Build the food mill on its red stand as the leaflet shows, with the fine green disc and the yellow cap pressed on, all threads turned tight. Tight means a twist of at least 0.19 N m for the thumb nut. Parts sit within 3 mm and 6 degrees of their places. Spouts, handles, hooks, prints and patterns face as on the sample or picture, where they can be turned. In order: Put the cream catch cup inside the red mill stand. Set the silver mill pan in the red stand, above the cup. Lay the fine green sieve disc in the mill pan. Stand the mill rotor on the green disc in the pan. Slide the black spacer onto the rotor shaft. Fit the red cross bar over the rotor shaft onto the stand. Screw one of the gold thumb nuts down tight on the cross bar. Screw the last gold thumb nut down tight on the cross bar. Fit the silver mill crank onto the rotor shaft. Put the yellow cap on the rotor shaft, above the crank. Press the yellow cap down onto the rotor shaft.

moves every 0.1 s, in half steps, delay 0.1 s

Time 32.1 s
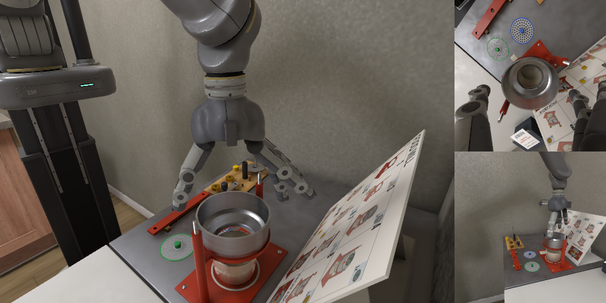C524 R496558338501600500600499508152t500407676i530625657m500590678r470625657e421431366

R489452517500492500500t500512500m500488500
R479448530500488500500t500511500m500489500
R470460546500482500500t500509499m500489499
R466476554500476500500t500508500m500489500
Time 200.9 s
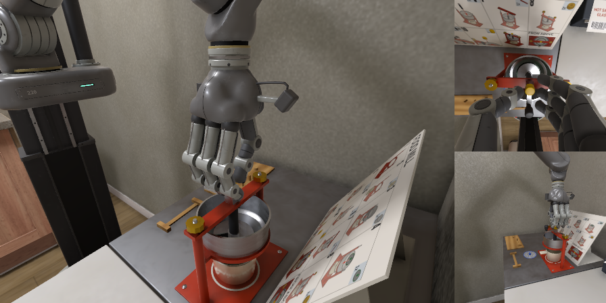C524 R497548338498600497436496423025t500475676i530522678m500524679r470522678e437426398

R501484502
hold
hold
hold
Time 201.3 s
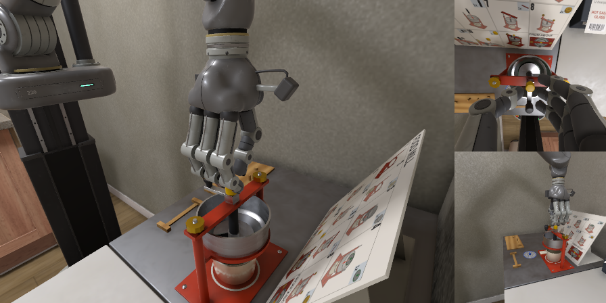C524 R497546338498600497436497423025t500475676i530523678m500524679r470523678e437425398

Rt500506500i500495500m500494499r500496500
hold
Ri500495500m500494500
Rt500506500i500495500m500495500r500496500
Rt500505500i500495500m500495500r500496500
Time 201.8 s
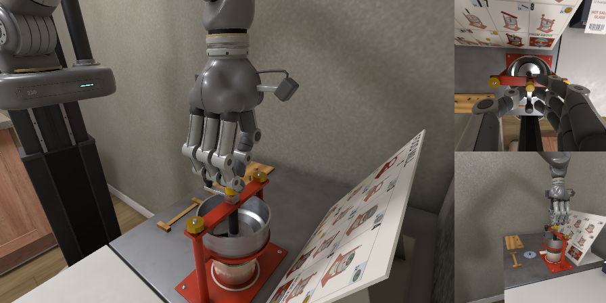C524 R497546338498600497436497423014t500480676i530518678m500518678r470519678e437425398

Rt500505500i500495500m500495500r500496500
Rt500505500i500495500m500495500r500496500
Rt500505500i500495500m500495500r500496500
Rt500505500i500495500m500495500r500496500
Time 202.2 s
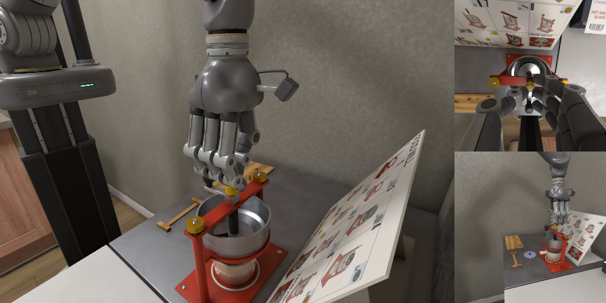C524 R497546338498600497436497423003t500486676i530512678m500512678r470514678e437425398

Rt500505500i500495500m500495500r500496500
Rr500496500
Rr500496501
Rt500503499m500497499r500499500
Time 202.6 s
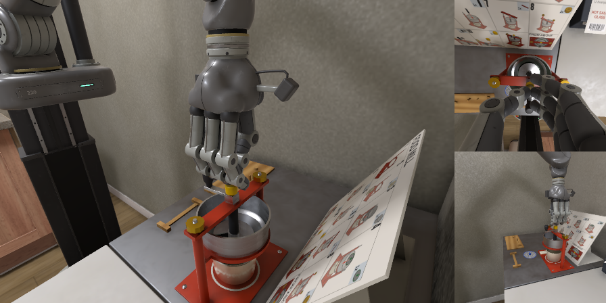C524 R497546338498600497436497423000t500489677i530507678m500509679r470510678e437425398

R500502500t500504498i500498499m500496498
R500504500
R500508500
R499510498
